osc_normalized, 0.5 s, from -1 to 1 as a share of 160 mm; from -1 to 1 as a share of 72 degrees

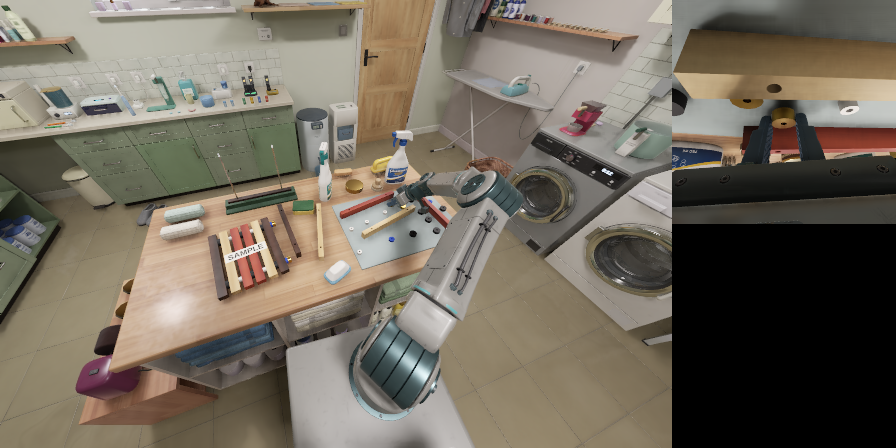R 677 -304 26, 52 31 -80, -50 87 1, 25. Base. Head -14 48. Camera 0 131 725, 65 -16 -74, -24 -97 0

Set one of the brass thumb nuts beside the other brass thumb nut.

[0.001, 0.000, -0.002, 0.000, 0.000, 0.000, 0.27, 0.000, 0.000, 0.000, 0.000, 0.000]
